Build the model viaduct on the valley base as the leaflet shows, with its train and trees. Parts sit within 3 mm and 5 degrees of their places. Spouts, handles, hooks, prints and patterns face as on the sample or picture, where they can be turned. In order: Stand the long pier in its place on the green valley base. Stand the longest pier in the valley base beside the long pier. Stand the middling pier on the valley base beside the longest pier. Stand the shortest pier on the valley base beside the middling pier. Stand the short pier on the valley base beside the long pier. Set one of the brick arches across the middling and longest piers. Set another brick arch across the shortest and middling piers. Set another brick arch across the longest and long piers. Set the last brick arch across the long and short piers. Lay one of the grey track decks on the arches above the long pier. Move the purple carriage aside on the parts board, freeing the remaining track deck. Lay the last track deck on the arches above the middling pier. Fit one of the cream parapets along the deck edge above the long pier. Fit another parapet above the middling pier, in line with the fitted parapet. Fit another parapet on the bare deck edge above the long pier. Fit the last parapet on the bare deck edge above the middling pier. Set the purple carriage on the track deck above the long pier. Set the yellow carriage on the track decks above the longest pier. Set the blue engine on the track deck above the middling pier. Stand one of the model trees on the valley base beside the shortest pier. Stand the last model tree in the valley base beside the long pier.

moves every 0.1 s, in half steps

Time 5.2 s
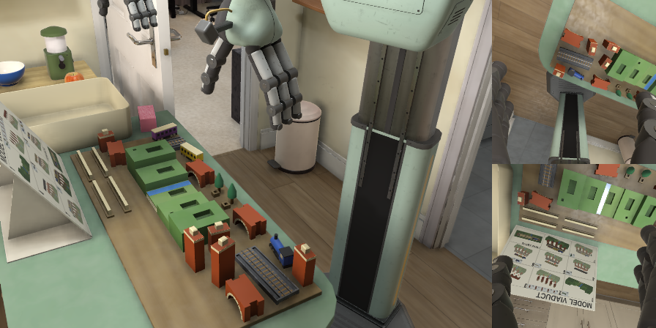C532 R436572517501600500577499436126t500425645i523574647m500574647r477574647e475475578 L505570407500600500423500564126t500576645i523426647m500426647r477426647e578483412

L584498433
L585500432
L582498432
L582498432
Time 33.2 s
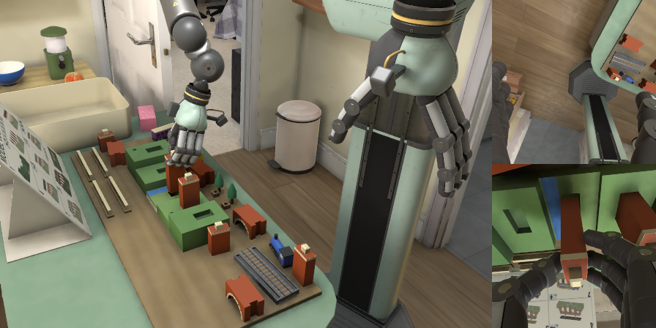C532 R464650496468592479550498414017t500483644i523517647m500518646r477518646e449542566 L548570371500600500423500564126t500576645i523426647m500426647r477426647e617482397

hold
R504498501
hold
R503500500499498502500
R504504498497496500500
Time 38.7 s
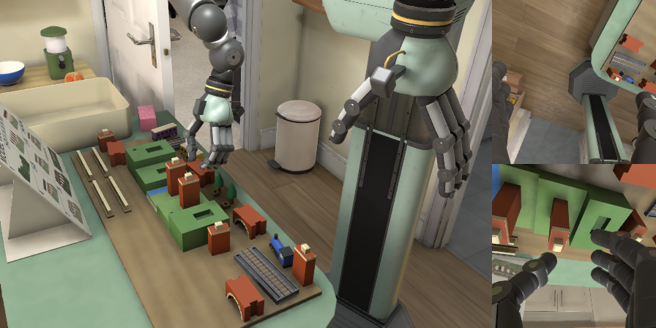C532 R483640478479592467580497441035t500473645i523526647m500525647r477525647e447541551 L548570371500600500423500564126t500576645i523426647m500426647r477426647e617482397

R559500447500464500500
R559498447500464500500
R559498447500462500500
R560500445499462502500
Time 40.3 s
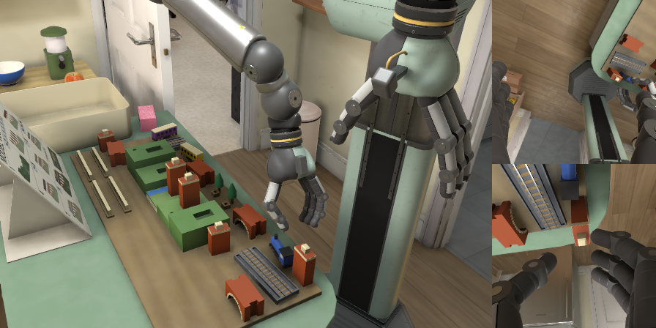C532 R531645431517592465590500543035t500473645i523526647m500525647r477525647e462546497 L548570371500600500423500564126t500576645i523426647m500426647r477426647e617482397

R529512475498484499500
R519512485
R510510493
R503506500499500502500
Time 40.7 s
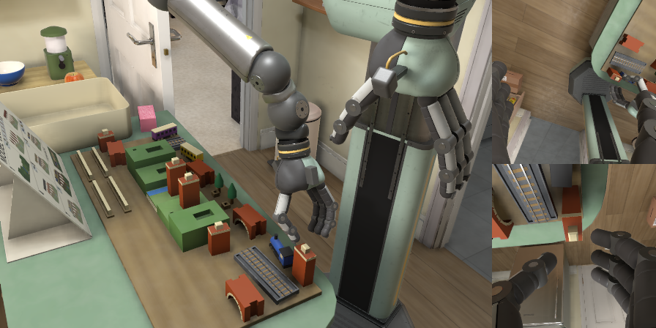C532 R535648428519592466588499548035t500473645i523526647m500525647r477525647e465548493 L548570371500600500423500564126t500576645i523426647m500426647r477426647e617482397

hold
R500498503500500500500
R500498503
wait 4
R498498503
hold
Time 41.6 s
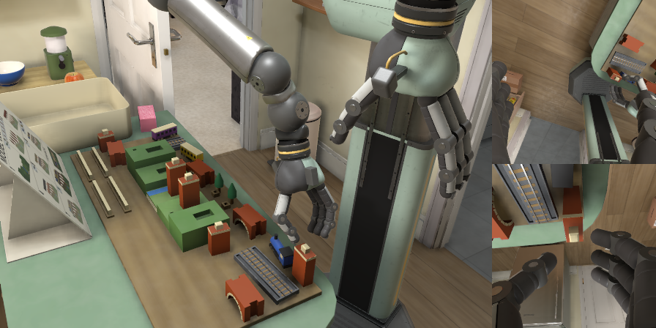C532 R535648428519592466588500548035t500473645i523526647m500525647r477525647e466548493 L548570371500600500423500564126t500576645i523426647m500426647r477426647e617482397

hold
hold
R502504504
R503510502
R503520502
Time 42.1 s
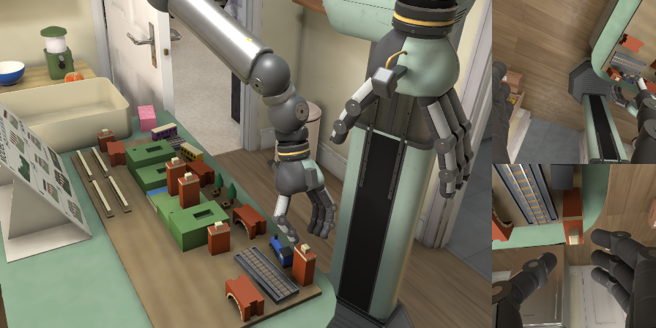C532 R535649428519592466588500548035t500473645i523526647m500525647r477525647e466549493 L548570371500600500423500564126t500576645i523426647m500426647r477426647e617482397

R502528504
R502536504e507518498
R499540502
R500536503
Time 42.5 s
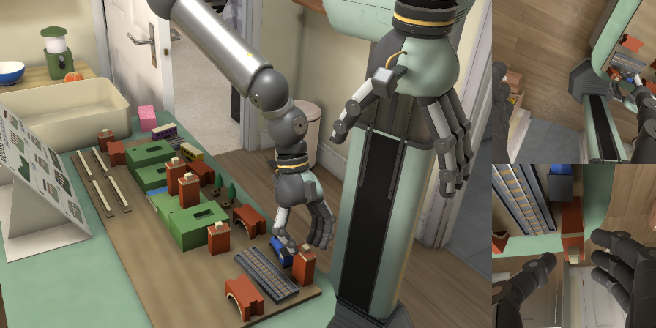C532 R535657428519592466588500548035t500473645i523526647m500525647r477525647e467553492 L548570371500600500423500564126t500576645i523426647m500426647r477426647e617482397

R499530504
R500518503
R500512503
hold
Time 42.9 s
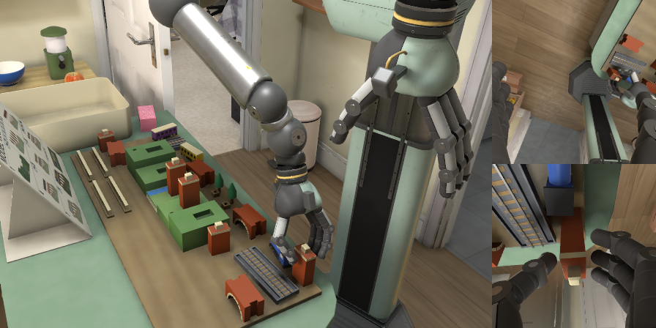C532 R535662428519592466588500548035t500473645i523526647m500525647r477525647e468557492 L548570371500600500423500564126t500576645i523426647m500426647r477426647e617482397

hold
hold
Rt500503500i500496500m500497500r500497500
Rt500505500i500495500m500495500r500495500
Ri500495500
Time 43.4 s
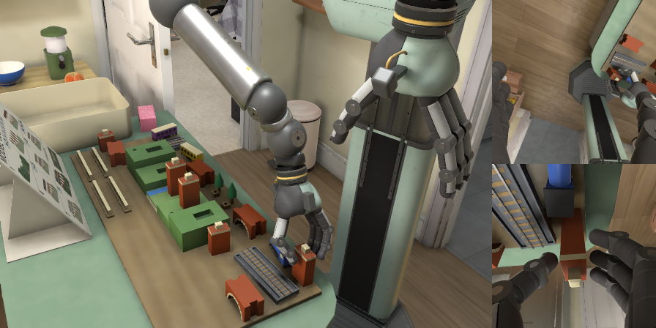C532 R535662428519592466588500548031t500475645i523523647m500523647r477523647e468557492 L548570371500600500423500564126t500576645i523426647m500426647r477426647e617482397

Rt500505500i500495500m500495500r500495500
Rt500505500i500495500m500495500r500495500
Rt500505500i500495500m500495500r500495500
Rt500505500i500495500m500495500r500495500
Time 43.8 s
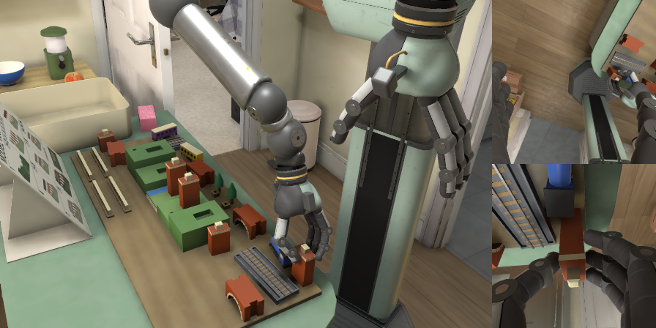C532 R535662428519592466588500548021t500479645i523518647m500518647r477518647e468557492 L548570371500600500423500564126t500576645i523426647m500426647r477426647e617482397

Rt500501500i500499500m500499500r500499500
Rt500509496i500495498m500496498r500496498
Rt500518492i500491496m500492496r500492496
Rt500524489i500488495m500488495r500488495
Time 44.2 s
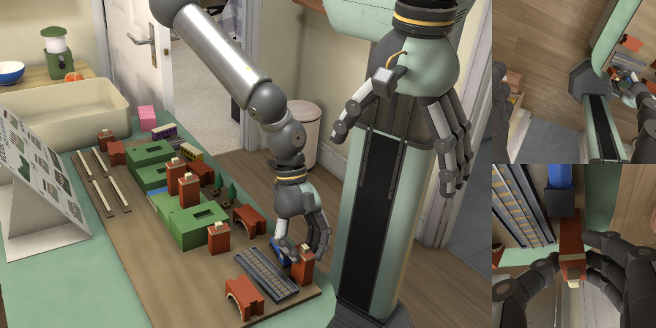C532 R535662428519592466588500548018t500481644i523517647m500517646r477517646e468557492 L548570371500600500423500564126t500576645i523426647m500426647r477426647e617482397

Rt500522490
Ri500488495r500488496
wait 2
R500490503
R500480503
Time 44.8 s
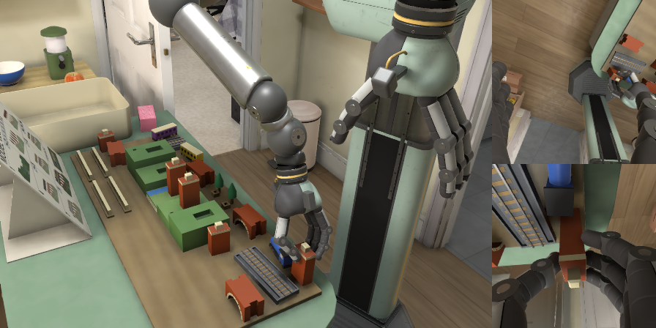C532 R535661428519592466588500548017t500482644i523516646m500517646r477517646e468557492 L548570371500600500423500564126t500576645i523426647m500426647r477426647e617482397

R499464502
R496450505500498500500
R485436519500494500500
R470426533500488500500e463444532
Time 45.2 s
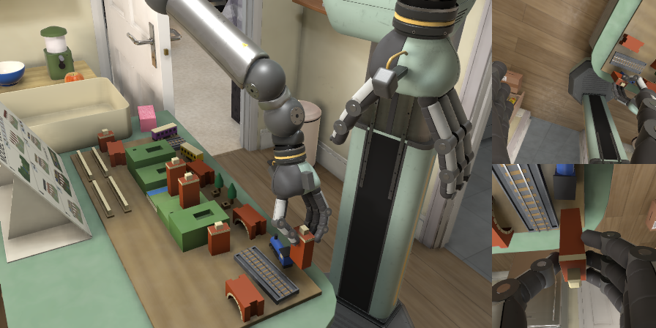C532 R533649430520592466586500551017t500482644i523516646m500517646r477517646e465550494 L548570371500600500423500564126t500576645i523426647m500426647r477426647e617482397

R452428549500476500500e451436554
R441436561500466500500e448438571
R436448567501464498500e450444582
R433456567501462498500e458452584
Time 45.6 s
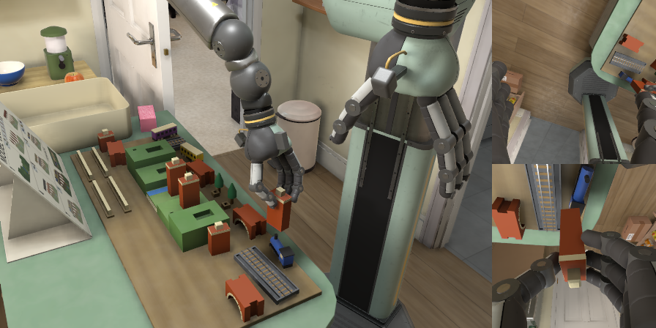C532 R520637443528592472572499570017t500482644i523516646m500517646r477517646e454537509 L548570371500600500423500564126t500576645i523426647m500426647r477426647e617482397

R435466569500462500500e467460583
R436470567500462500500e476462577
R436474567500460500500e482466572
R435480566502462501500e489474564
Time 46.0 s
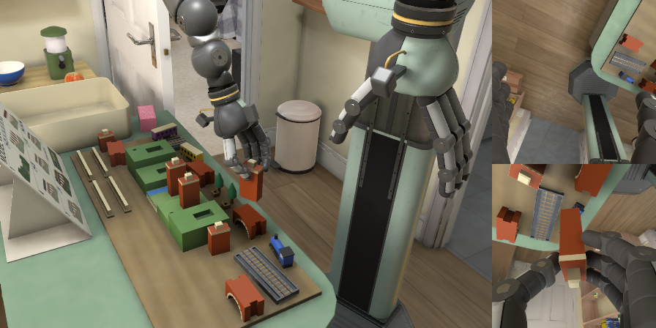C532 R506630458535592481548500588017t500482644i523516646m500517646r477517646e448529527 L548570371500600500423500564126t500576645i523426647m500426647r477426647e617482397

R435482566502462501500e491472558
R436484564502462501500
R435488566502462501500
R438492568503462500500e498496546
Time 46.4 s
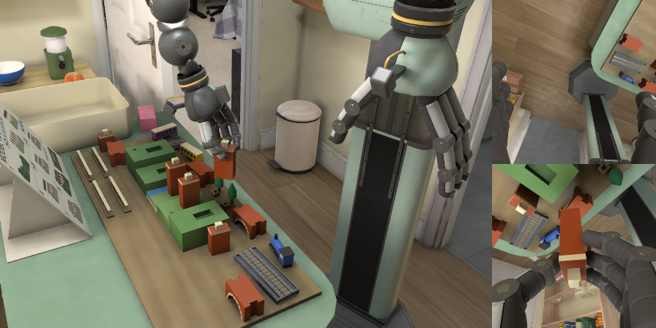C532 R491628472538592492522499598017t500482644i523516646m500517646r477517646e446523540 L548570371500600500423500564126t500576645i523426647m500426647r477426647e617482397

R435490566500462500500e501498541
R436494567500462500500e502500534
R437496565502460501500e498506529
R438500568502460501500e501502518
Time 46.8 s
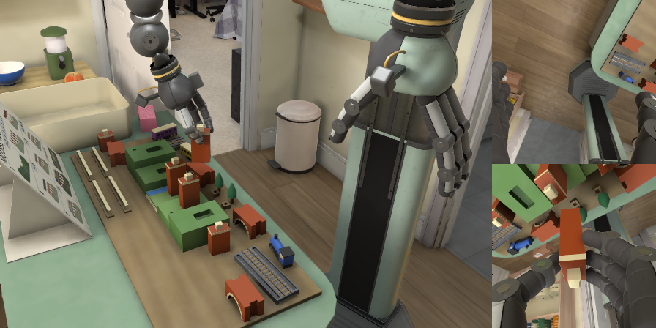C532 R477627487539592504493499600017t500482644i523516646m500517646r477517646e446524550 L548570371500600500423500564126t500576645i523426647m500426647r477426647e617482397

R437498565502462501500e501494516
R437500563500462503500e502492507
R439510564502462501500e499492504
R441522563502462501500e499496494
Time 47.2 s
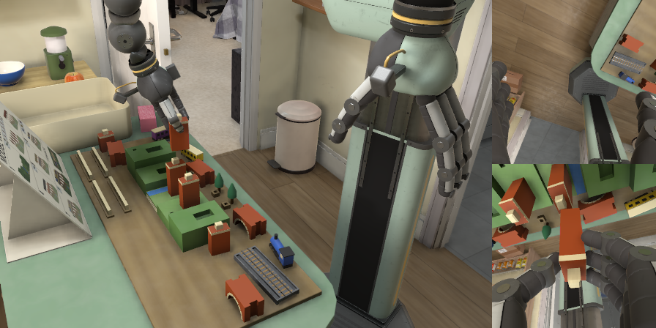C532 R463628501537592515466499594017t500482644i523516646m500517646r477517646e447523554 L548570371500600500423500564126t500576645i523426647m500426647r477426647e617482397

R447542555502466501500
R455558546500472503500e496532489
R469564534499482502500
R482562524500490500500
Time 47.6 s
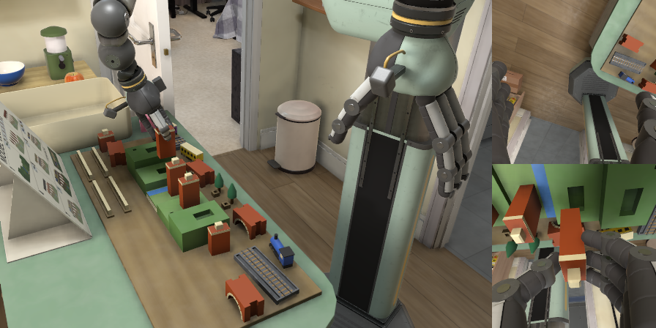C532 R454641510533592521450499586017t500482644i523516646m500517646r477517646e446528552 L548570371500600500423500564126t500576645i523426647m500426647r477426647e617482397

R490550513e497538485
R497538508
R499526504
R502516501
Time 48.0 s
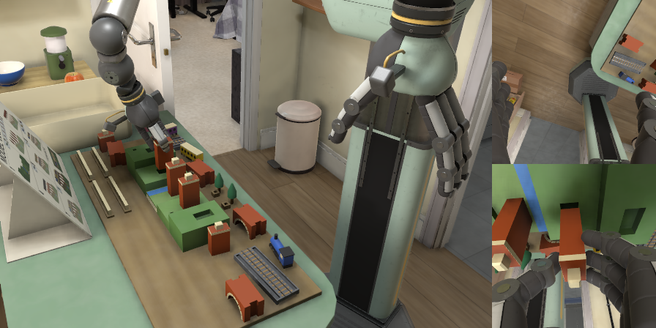C532 R453649511533592521449499586017t500482644i523516646m500517646r477517646e446534550 L548570371500600500423500564126t500576645i523426647m500426647r477426647e617482397

R503506500
hold
hold
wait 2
R506498499
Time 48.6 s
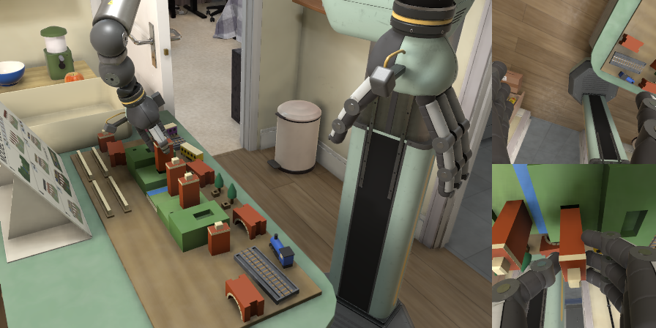C532 R453650511533592521449498586017t500482644i523516646m500517646r477517646e446534550 L548570371500600500423500564126t500576645i523426647m500426647r477426647e617482397

hold
hold
hold
hold
R502500501503500500500
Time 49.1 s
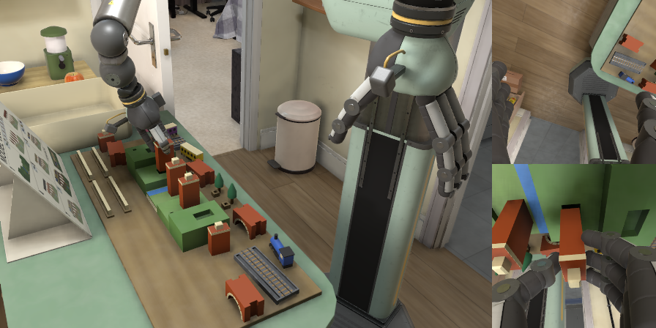C532 R453650511533592522449498586017t500482644i523516646m500517646r477517646e446534550 L548570371500600500423500564126t500576645i523426647m500426647r477426647e617482397

R502502501
R503504500
R502506501
R502506501
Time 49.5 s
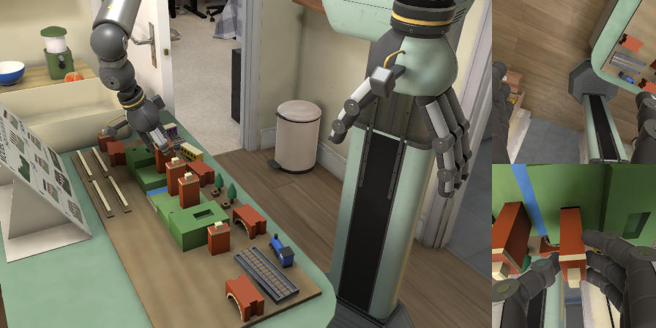C532 R453652511533592523449498586017t500482644i523516646m500517646r477517646e446535548 L548570371500600500423500564126t500576645i523426647m500426647r477426647e617482397

R502504501
hold
hold
R503510500t500523489i500487495m500487496r500487495
R502520501t500524488i500486495m500487495r500486495e500522490
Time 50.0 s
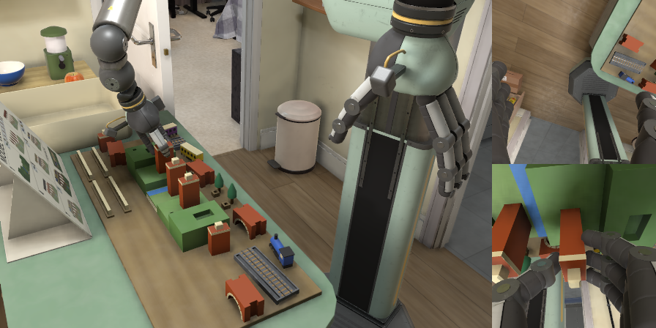C532 R453653511533592522449498586017t500482644i523516646m500517646r477517646e446536548 L548570371500600500423500564126t500576645i523426647m500426647r477426647e617482397

R502522501t500525488e502526494
R502522501m500486495
R503518502
hold
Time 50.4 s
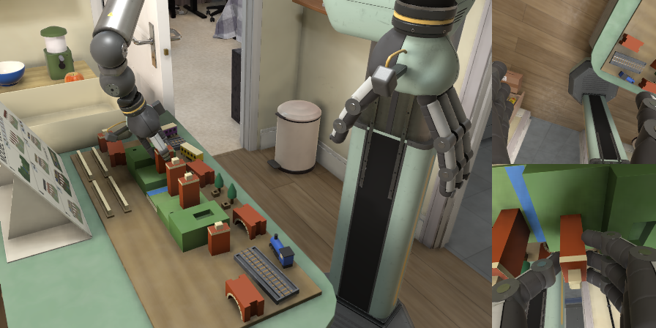C532 R453655511533592523449497586017t500482644i523517646m500517646r477517646e446539547 L548570371500600500423500564126t500576645i523426647m500426647r477426647e617482397

hold
hold
R502506501
R502502501
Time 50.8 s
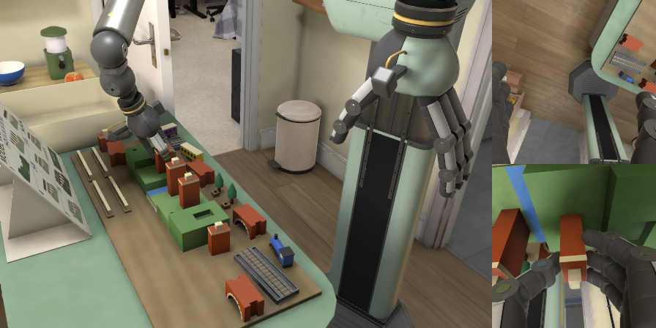C532 R453655511533592523449497586017t500482644i523516646m500517646r477517646e446539547 L548570371500600500423500564126t500576645i523426647m500426647r477426647e617482397

R502502501
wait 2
Rt500513495i500493498m500493498r500493498
Rt500499500i500499500m500499500r500499500
Ri500501500m500501500r500501500
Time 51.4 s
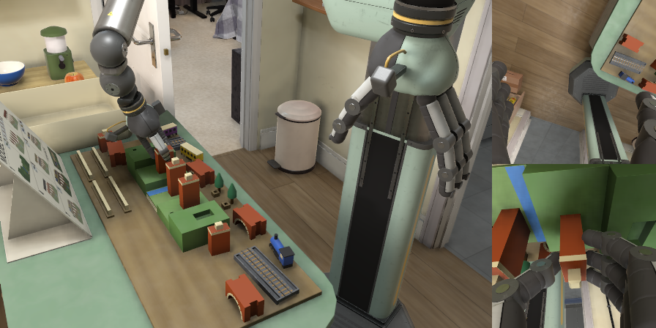C532 R453655511533592523449497586019t500480644i523517647m500517646r477517646e446539548 L548570371500600500423500564126t500576645i523426647m500426647r477426647e617482397

hold
Rt500500499i500501500m500501500r500501500
Rt500499500i500501500m500501500r500501500
Rt500495500i500505500m500505500r500505500
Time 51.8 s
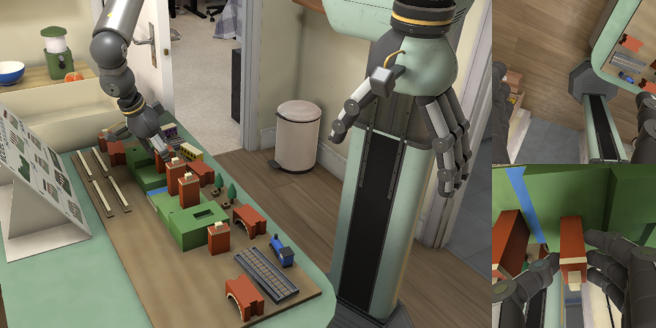C532 R453655511533592522449498586022t500479644i523519647m500519646r477519647e446539548 L548570371500600500423500564126t500576645i523426647m500426647r477426647e617482397

R503498502t500492501i500507500m500506500r500507500
Rt500493501
Rt500497501m500503500r500503500
hold
Rm500501500
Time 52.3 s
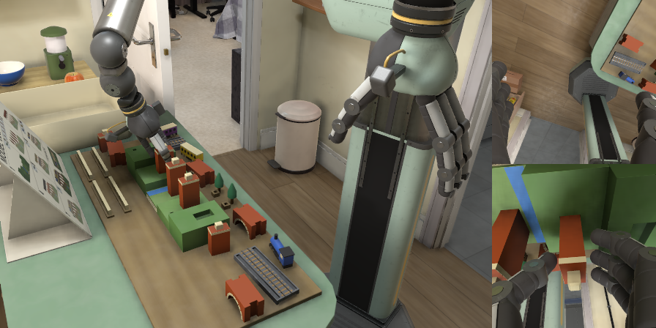C532 R453655511533592522449498586034t500473645i523526647m500525646r477525647e446539548 L548570371500600500423500564126t500576645i523426647m500426647r477426647e617482397

R503494500
R503486500
R502472501
R502456501
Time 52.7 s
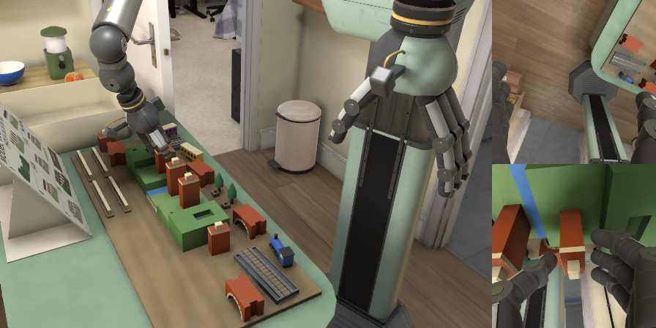C532 R453651511533592522449498586034t500473645i523526647m500525646r477525647e446537549 L548570371500600500423500564126t500576645i523426647m500426647r477426647e617482397

R504450501
R504452501
R502462501
R503474500
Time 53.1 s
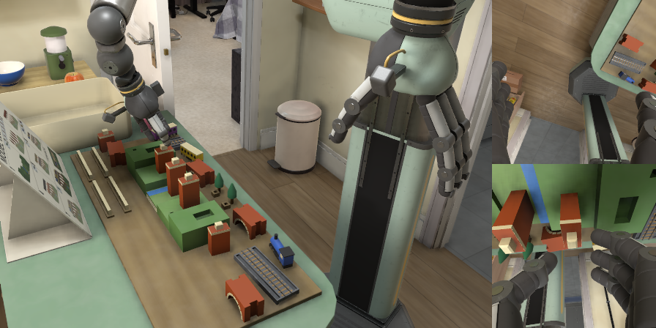C532 R453642511533592522449498586034t500473645i523526647m500525646r477525647e446533553 L548570371500600500423500564126t500576645i523426647m500426647r477426647e617482397

R503486500
hold
hold
hold
R503498502t500497501i500504501m500503501r500504501
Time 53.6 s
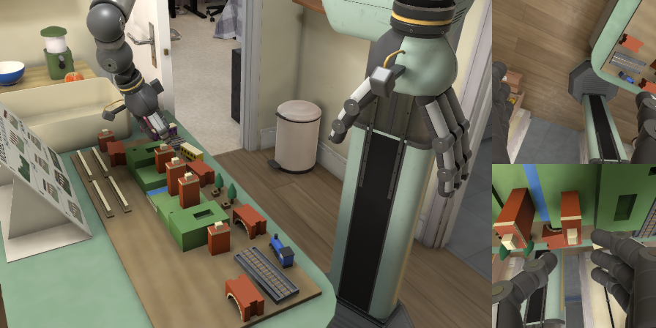C532 R453641511533592522449498586034t500473645i523526647m500525647r477525647e446533553 L548570371500600500423500564126t500576645i523426647m500426647r477426647e617482397

Rt500486504i500517503m500514504r500517503
Rt500472504i500543501m500531503r500550498
Rt500461501i500564487m500541500r500564488
Rt500465497i500557480m500535496r500552484
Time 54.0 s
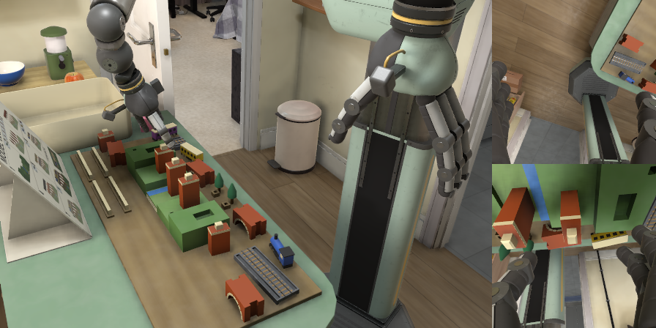C532 R453641511533592522449498586098t500444650i523577645m500560650r477580644e446533553 L548570371500600500423500564126t500576645i523426647m500426647r477426647e617482397

Rt500476496r500532483
Rt500485496i500515489
Rt500491497i500507495m500503499r500508493
Rt500496498
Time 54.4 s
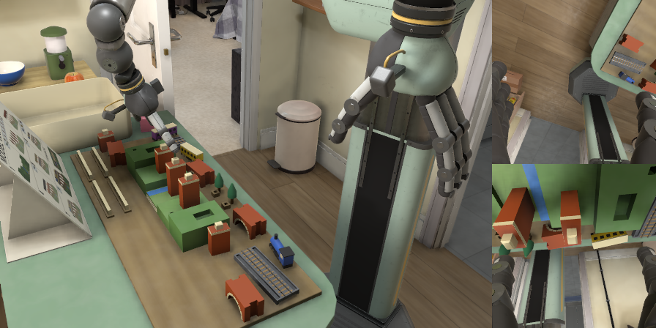C532 R453641511533592522449498586126t500425646i523602630m500574647r477601631e446533553 L548570371500600500423500564126t500576645i523426647m500426647r477426647e617482397

R499496504t500502499m500496500
R493492510499502502500t500506500m500492500
R486492515499508502500t500509500m500490500
R479494521498516503500t500510500m500490500
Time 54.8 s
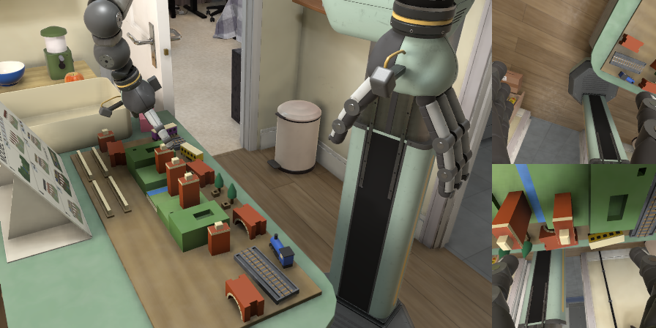C532 R450640513533592521452498588114t500432645i523603629m500564647r477602629e447532556 L548570371500600500423500564126t500576645i523426647m500426647r477426647e617482397

R474494528498526506500t500509500m500490500
R470494533498532509500t500508500m500489500
R466496534497534510500t500507500m500489500
R463496535497536510500t500506499m500489500
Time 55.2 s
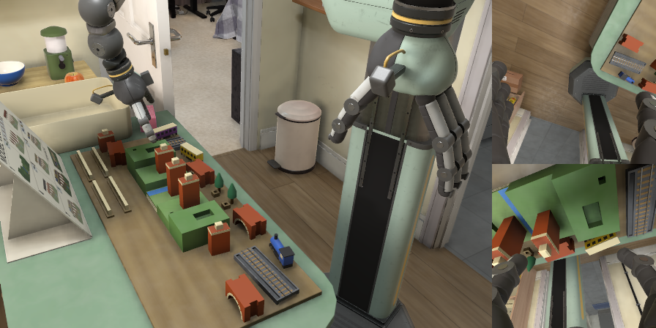C532 R443640520531594511475497597092t500442646i523603629m500551647r477602629e449532567 L548570372500600500423500564126t500576645i523426647m500426647r477426647e617482397

R463496535500538510500t500507499m500489500
R466496534500538510500t500507499m500489500
R466498534501536511500t500508500m500488500
R466500534501538511500t500509500m500488500
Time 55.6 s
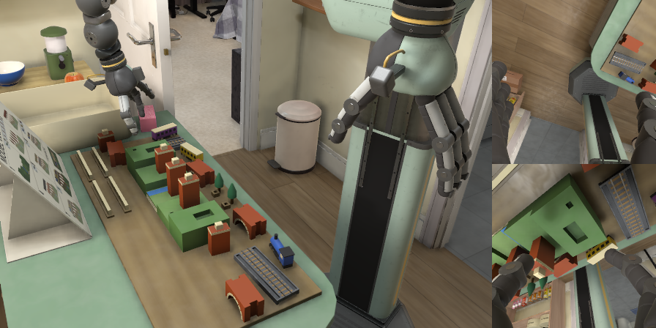C532 R434640527526597503503496600071t500449645i523603629m500538647r477602629e452533577 L548570371500600500423500564126t500576645i523426647m500426647r477426647e617482397

R464500533501538511500t500509500m500488500
R466500534503536510500t500509500m500488500
R465502536503536510500t500509500m500489500
R466504534504536511500t500509500m500494500
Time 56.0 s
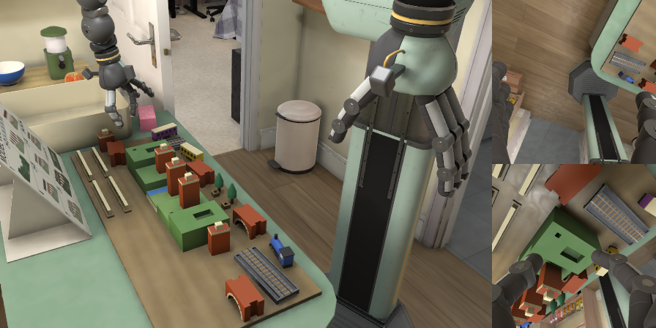C532 R426641535519598499531495595047t500459645i523603629m500524647r477602629e455533584 L548570372500600500423500564126t500576645i523426647m500426647r477426647e617482397

R464506533506538509500t500510500m500496500
R464508533506538509500t500511500
R464510533506538509500t500512500
R464510533507536508500t500502500m500496499
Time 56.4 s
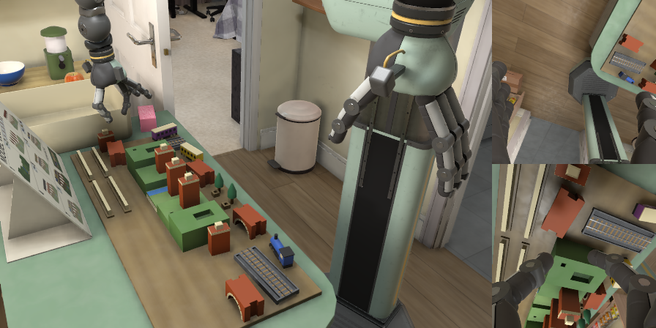C532 R417643542512599499557494582033t500471645i523603629m500522647r477602629e457534586 L548570371500600500423500564126t500576645i523426647m500426647r477426647e617482397

R466512534507536508500t500510497i500497502m500483494r500498502
R466516532507536508500t500503500i500499500m500501500r500501500
R468520531508534506500t500505500i500501499m500505501
R471520528508532506500
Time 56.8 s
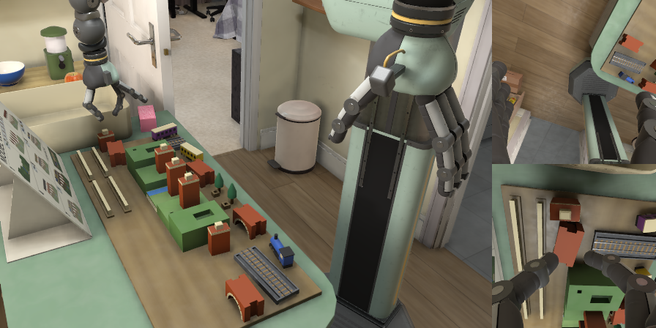C532 R409647549508600502577493564027t500475645i523602629m500519646r477603629e456535585 L548570372500600500423500564126t500576645i523426647m500426647r477426647e617482397

R473524525506526505500e487504475
R479530521505518504500e487504470
R485528513502510504500
R496524509
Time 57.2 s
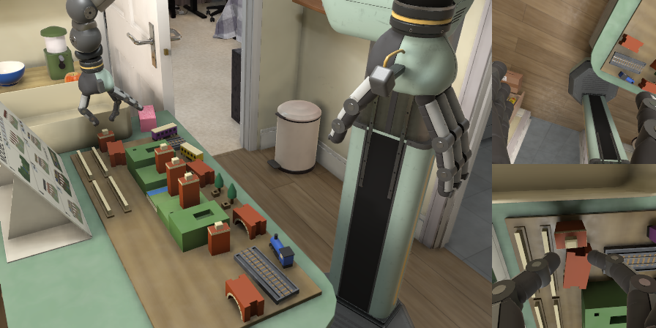C532 R405654553506600504584493554027t500476645i523603629m500522646r477603629e454536580 L548570371500600500423500564126t500576645i523426647m500426647r477426647e617482397

R499512504500500500500
R502502501
hold
hold
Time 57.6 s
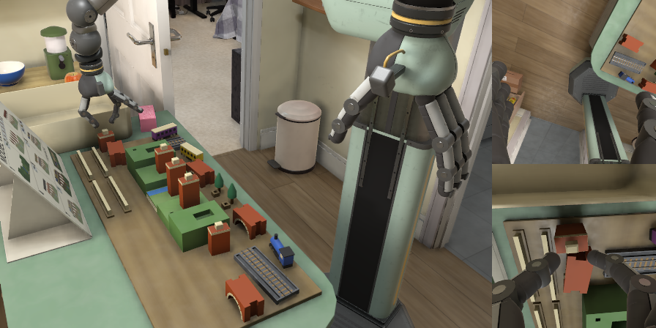C532 R404655553506600504584493554027t500476645i523603629m500522646r477603629e453537579 L548570371500600500423500564126t500576645i523426647m500426647r477426647e617482397

hold
hold
R503504500
R500510500
R500518500
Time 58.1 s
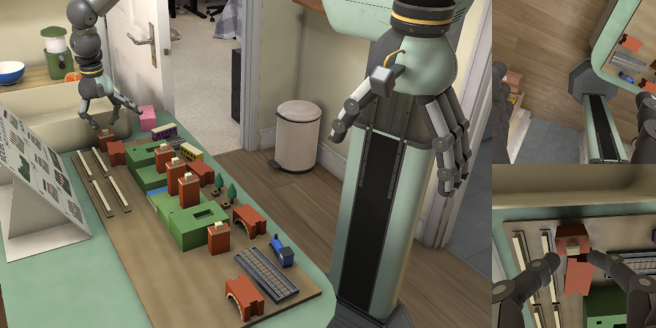C532 R404657553506600504584493554027t500476645i523603629m500522646r477603629e453538578 L548570372500600500423500564126t500576645i523426647m500426647r477426647e617482397

R503524500
R504520501
R503512500
R502504501
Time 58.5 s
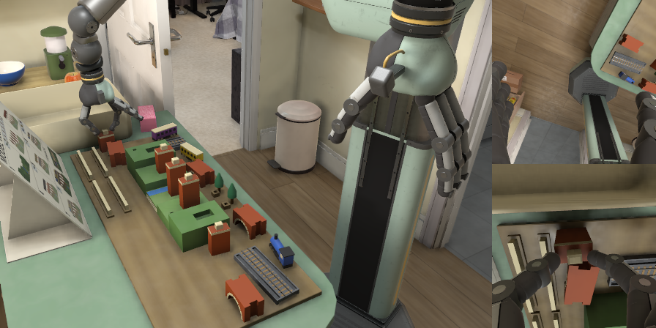C532 R404661553506600504584493554027t500476645i523603629m500522646r477603629e452540576 L548570371500600500423500564126t500576645i523426647m500426647r477426647e617482397

hold
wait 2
Rt500503500m500497500
Rt500505500m500496500
Rm500496500
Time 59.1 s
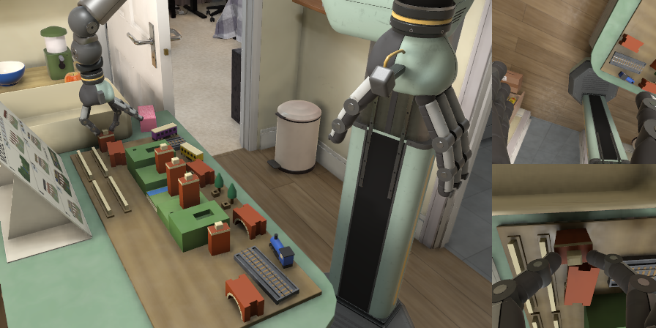C532 R404661553506600504584493554024t500478645i523603629m500520646r477603629e452540576 L548570371500600500423500564126t500576645i523426647m500426647r477426647e617482397

Rt500505500m500496500
Rt500505500m500496500
Rt500505500m500496500
Rt500501500m500499500
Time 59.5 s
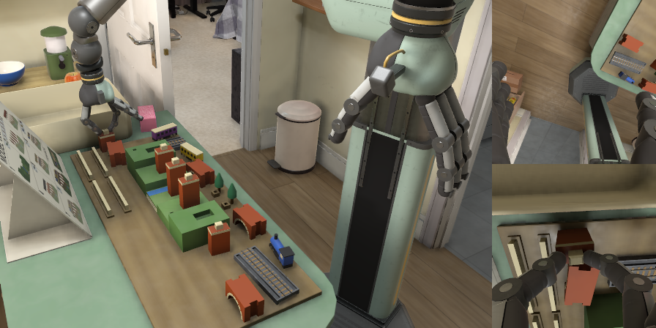C532 R404661553506600504584493554016t500483645i523603629m500517647r477603629e452540576 L548570371500600500423500564126t500576645i523426647m500426647r477426647e617482397

Rt500505498i500498502m500491497r500498502
Rt500511495i500494505m500483493r500495504
Rt500515494i500494505m500478490r500494505
Rt500515493i500494505m500480491r500494505
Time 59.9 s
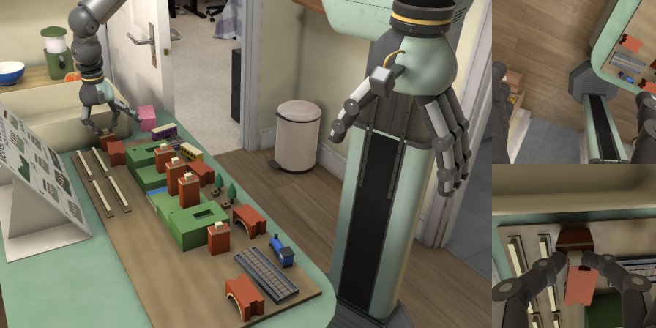C532 R404661553506600504584493554014t500483645i523598633m500514645r477598633e452540576 L548570371500600500423500564126t500576645i523426647m500426647r477426647e617482397

Rt500516493i500494505r500494505
Ri500494505r500494505
Ri500493505r500493505
hold
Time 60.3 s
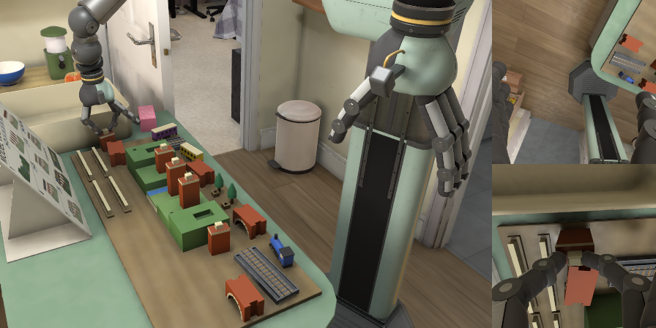C532 R404661553506600504584493554014t500483645i523591639m500514645r477591639e452540576 L548570371500600500423500564126t500576645i523426647m500426647r477426647e617482397

R503494500
R504486501i500497502m500481492r500497502
R504472501i500496502r500496502
R504458501
